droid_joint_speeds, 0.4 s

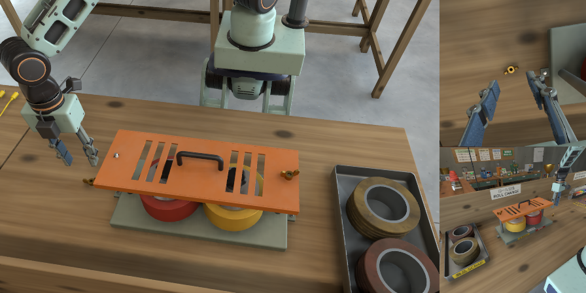R joints 38 48 -1 75 1 57 -47, 501 -374 116, 0 0 -100, -13 99 0, 52. Torso joints 388. Base. Camera 909 30 729, -63 -9 -77, -15 99 1

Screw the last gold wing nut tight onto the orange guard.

[0.06, 0.18, 0.07, 0.00, -0.07, -0.18, -0.31, 0.62, 0.000, 0.000, 0.000, 0.000]
